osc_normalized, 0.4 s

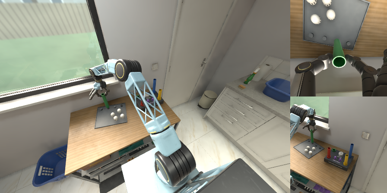R 891 243 235, 1 7 -100, 4 100 7, 29, tips 0 -27 176, 30 121 160, 0 25 177, -30 121 160. Base. Camera 14 168 938, 65 -31 -69, -43 -90 0

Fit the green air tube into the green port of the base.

[-0.039, -0.389, 0.263, 0.000, 0.000, 0.000, 0.83, 0.000, 0.037, -0.022, 0.000, -0.054, 0.041, 0.000, -0.046, -0.035, 0.000, -0.053, 0.040, 0.000, 0.000, 0.000]
